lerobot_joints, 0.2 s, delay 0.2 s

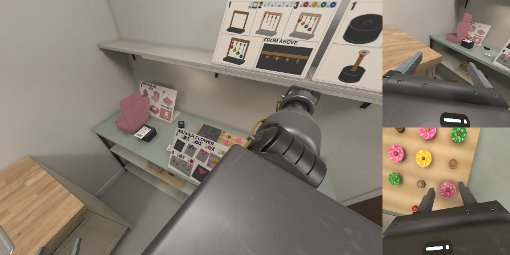R joints 21 86 -112 93 17 -27 -41, 149 -699 56, 25 -34 -91, -80 -61 0, 57. L joints 15 51 -75 93 38 13 -136, 489 256 162, 82 -58 -7, -58 -81 -5, 110. Torso joints 945. Base. Head -48 45. Camera 105 -61 823, 47 -53 -71, -74 -67 0
{"right_j1.pos": 21.0, "right_j2.pos": 85.7, "right_j3.pos": -112.3, "right_j4.pos": 92.9, "right_j5.pos": 17.2, "right_j6.pos": -26.6, "right_j7.pos": -40.5, "right_grip.pos": 52, "left_j1.pos": 14.8, "left_j2.pos": 51.0, "left_j3.pos": -74.9, "left_j4.pos": 93.1, "left_j5.pos": 37.6, "left_j6.pos": 13.4, "left_j7.pos": -135.6, "left_grip.pos": 100, "t1.pos": 944.9, "forward.pos": 0.0, "left.pos": 0.0, "turn_left.pos": 0.0, "pan.pos": -48.0, "tilt.pos": 45.0}

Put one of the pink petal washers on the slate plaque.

{"right_j1.pos": 20.0, "right_j2.pos": 82.9, "right_j3.pos": -112.5, "right_j4.pos": 89.6, "right_j5.pos": 17.9, "right_j6.pos": -26.2, "right_j7.pos": -39.3, "right_grip.pos": 47, "left_j1.pos": 14.8, "left_j2.pos": 51.0, "left_j3.pos": -74.9, "left_j4.pos": 93.1, "left_j5.pos": 37.6, "left_j6.pos": 13.4, "left_j7.pos": -135.6, "left_grip.pos": 100, "t1.pos": 944.9, "forward.pos": 0.1, "left.pos": 0.0, "turn_left.pos": 0.0, "pan.pos": -47.9, "tilt.pos": 45.0}
